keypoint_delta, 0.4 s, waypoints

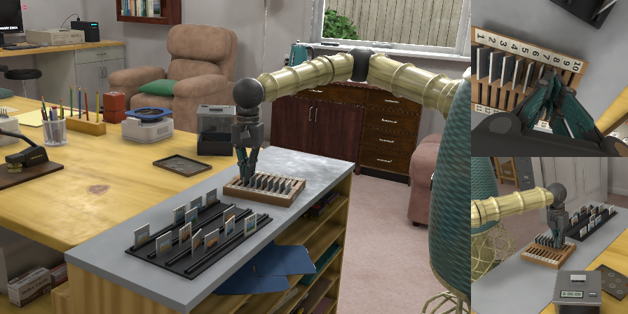R 49 491 1294, 3 100 -2, -92 4 40, 2. Camera 550, 1 32 95, 100 -3 0

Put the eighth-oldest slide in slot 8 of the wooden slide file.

R500500500514500495486501507
